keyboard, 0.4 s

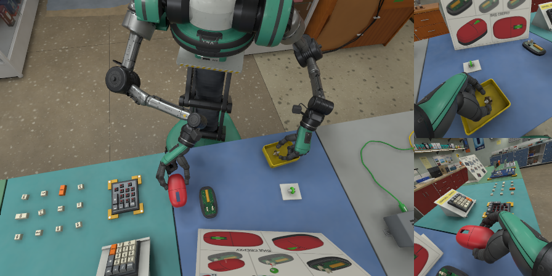R -79 754 235, 16 65 -74, -98 1 -20, 53, tips 15 13 124, 24 80 125, 6 81 125, -10 43 56, -22 42 51. L 313 794 378, -49 87 7, -12 -14 98, 16, tips 16 -26 124, 16 -68 125, 7 -45 63, -10 -42 56, -22 -42 51. Base. Camera 1670, 3 88 48, 100 -3 0

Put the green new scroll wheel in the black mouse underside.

R> x15 L> d11 r24 s27 i1 j4 z6 thumb -1 2 0 index -1 -2 1 middle 0 1 8 ring 0 2 6 little 0 2 5
